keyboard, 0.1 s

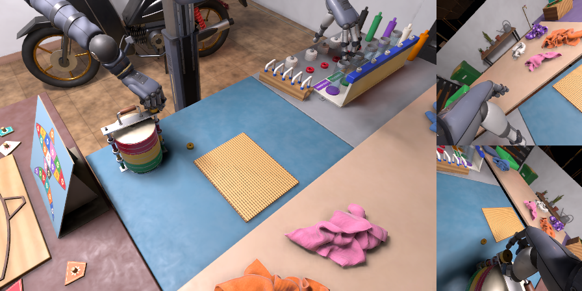R -206 590 664, 0 100 0, 96 0 -29, 19, tips 12 23 124, 19 69 125, 7 45 69, -10 42 62, -22 41 56. L 341 425 748, 0 100 0, -56 0 83, 96, tips 15 12 123, 21 -106 124, 4 -106 125, -13 -107 122, -28 -104 102. Base. Camera 818, 1 76 65, 100 -1 0

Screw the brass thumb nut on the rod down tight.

R> x11 thumb -2 3 0 index 2 -3 0
